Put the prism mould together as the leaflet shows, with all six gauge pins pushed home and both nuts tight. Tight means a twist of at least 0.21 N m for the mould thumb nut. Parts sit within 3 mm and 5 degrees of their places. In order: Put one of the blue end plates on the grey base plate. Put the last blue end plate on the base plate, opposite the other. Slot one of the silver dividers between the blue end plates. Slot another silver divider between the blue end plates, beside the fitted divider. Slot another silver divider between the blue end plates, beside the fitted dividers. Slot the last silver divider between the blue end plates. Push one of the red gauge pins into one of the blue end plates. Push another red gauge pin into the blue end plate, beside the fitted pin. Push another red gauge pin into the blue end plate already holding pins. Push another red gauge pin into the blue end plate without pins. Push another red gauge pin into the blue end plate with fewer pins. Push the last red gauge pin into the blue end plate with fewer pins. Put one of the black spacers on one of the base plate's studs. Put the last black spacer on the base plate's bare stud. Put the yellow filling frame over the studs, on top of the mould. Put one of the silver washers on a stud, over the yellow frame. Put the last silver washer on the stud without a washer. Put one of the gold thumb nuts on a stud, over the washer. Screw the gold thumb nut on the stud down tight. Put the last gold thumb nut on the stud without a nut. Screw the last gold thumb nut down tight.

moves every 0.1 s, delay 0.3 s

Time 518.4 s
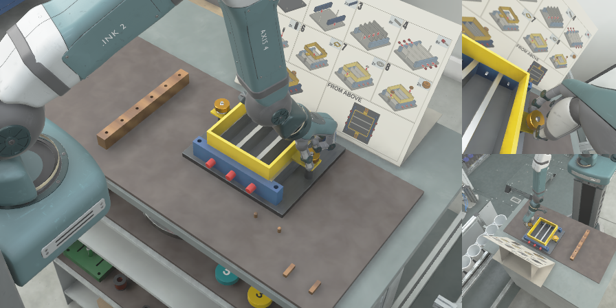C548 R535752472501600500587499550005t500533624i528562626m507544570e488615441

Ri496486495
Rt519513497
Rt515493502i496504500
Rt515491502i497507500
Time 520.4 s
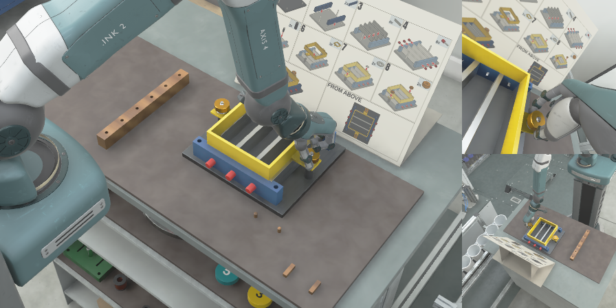C548 R535752472501600500587499550005t499533624i527561626m507544571e488615442

Ri496486495
Rt516513497i498486495
Rt513504499i499494498
Rt512494501i498504500
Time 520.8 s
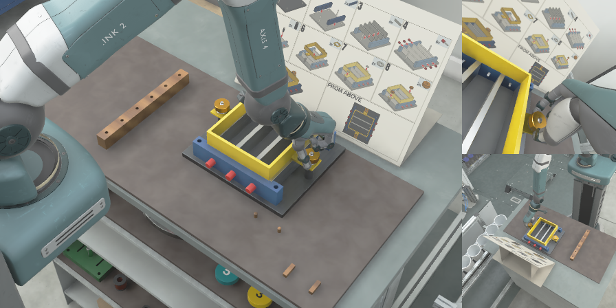C548 R535752472501600500586499550009t501530623i518564626m507544571e488616442

Rt512492501i498507500
Rt510495501
Rt502498500i500503500
Ri501501500
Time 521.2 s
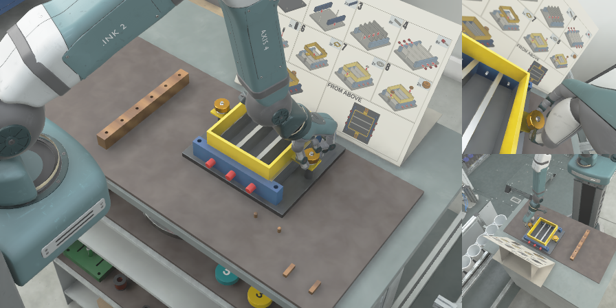C548 R535752472501600500587499550016t510525624i515567626m507544571e488616441

Rt499500500
Rt500500501
Rt499500500m499499503
Rm499499504
R500499500t500496500i500504500m499500502
R499486499t500491500i500509500m500500501
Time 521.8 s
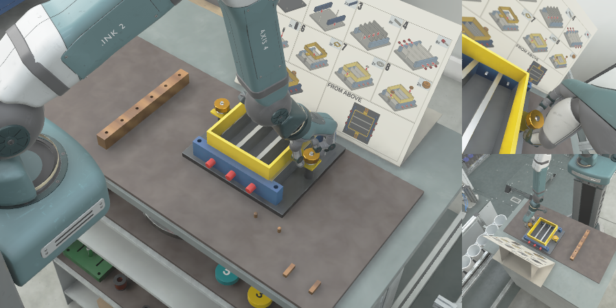C548 R535752472501600500587499550021t515522624i515571626m507544571e488615441

R496471497
R487464492
R478464486
R474468484
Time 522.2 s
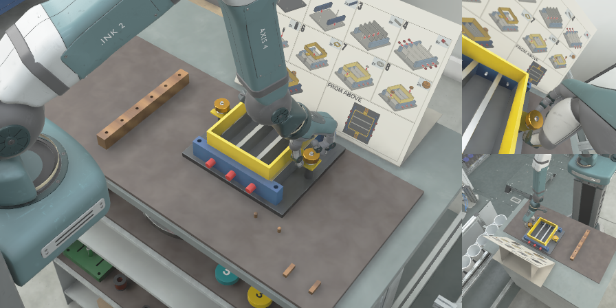C548 R535750472501600500587499550026t515518625i515575626m506544574e487613441

R475473484
R479479487
R484485490
R491492495
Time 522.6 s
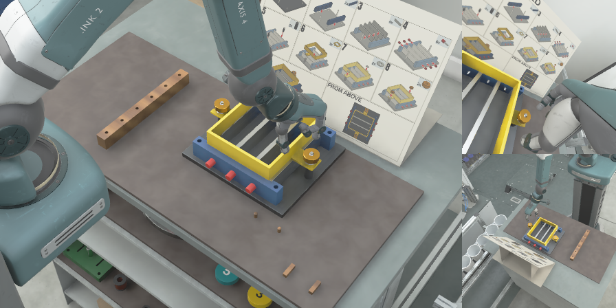C548 R527735467501600500587499549034t515514624i515580626m506543574e478599435

hold
R500500500
hold
hold
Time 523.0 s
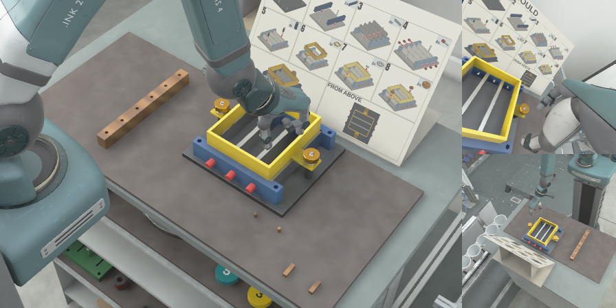C548 R520728463501600500587499549034t515513624i515580626m506543574e472592432

hold
hold
hold
hold
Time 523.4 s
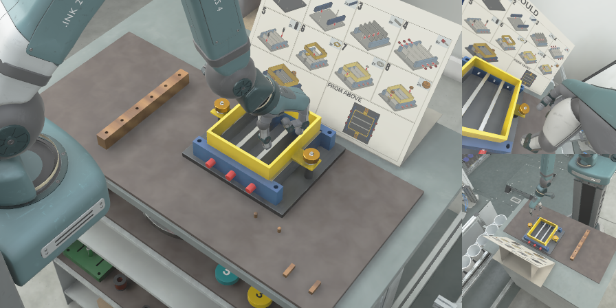C548 R520728463501600500587499549034t515513624i515580626m506543574e471592431

hold
hold
hold
hold
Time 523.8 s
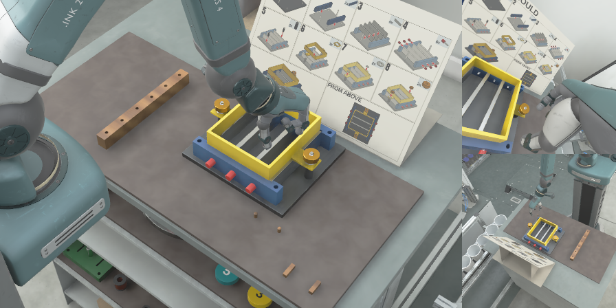C548 R520728463501600500587499549034t515513624i515580626m506543574e471592431

hold
hold
hold
hold
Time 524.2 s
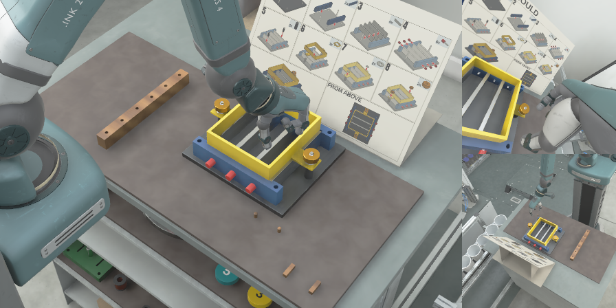C548 R520728463501600500587499549034t515513624i515580626m506543574e471592431

done
